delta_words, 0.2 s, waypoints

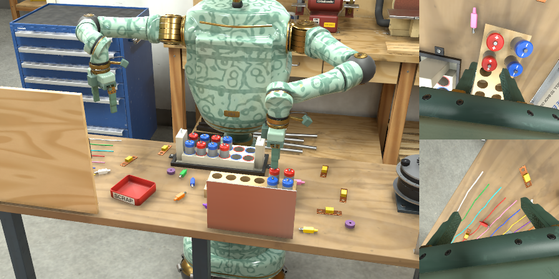R -371 739 1597, 0 100 0, 63 0 -77, 110. L 189 803 1317, 0 100 0, -22 0 -98, 43. Base. Camera 917, -1 49 87, 100 1 0

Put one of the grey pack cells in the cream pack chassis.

R tipaway 0 L down 32 tipaway 1 B499501500
